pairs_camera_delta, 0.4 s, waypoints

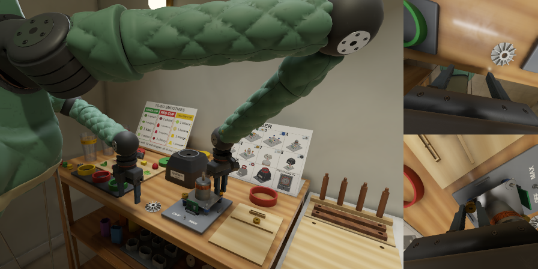R 71 213 896, -3 96 28, -76 16 -63, 24. L -269 230 868, -3 96 28, 84 17 -51, 74. Base. Camera 524, 3 -96 -28

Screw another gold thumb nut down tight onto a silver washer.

R: position x=+0 y=+1 z=+1 rotation rx=-1.4 ry=+49.4 rz=+14.8 grip=-6 | L: position x=+0 y=+0 z=+1 | base forward=+0 left=+0 turn_left=+0.0
